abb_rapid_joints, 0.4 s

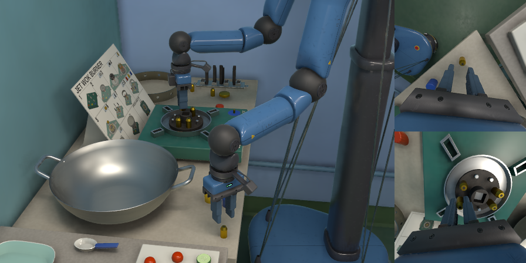R joints -21 14 82 0 -96 6, 496 -59 121, 0 0 -100, -24 97 0, 18. L joints 43 7 82 0 -89 -100, 371 483 66, 0 -1 -100, 85 53 0, 31. Torso joints 785. Base. Camera 409 1467 866, 2 -87 -49, -100 -1 -2
T_ROB_R: MoveAbsJ [-20.5,14.2,82.0,0.2,-96.1,6.4], vmax, fine, tool0;
T_ROB_R: g_MoveTo 17.7;
T_ROB_L: MoveAbsJ [42.7,6.6,82.2,0.1,-89.1,-100.4], vmax, fine, tool0;
T_ROB_L: g_MoveTo 31.0;
Set_torso [785.2];
Set_base [0.0,0.0,0.0];

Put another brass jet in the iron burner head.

T_ROB_R: MoveAbsJ [-20.6,14.2,82.0,0.1,-96.2,6.4], vmax, fine, tool0;
T_ROB_R: g_MoveTo 0.0;
T_ROB_L: MoveAbsJ [43.5,7.8,78.8,0.0,-86.4,-101.7], vmax, fine, tool0;
Set_base [-0.1,0.0,0.0];
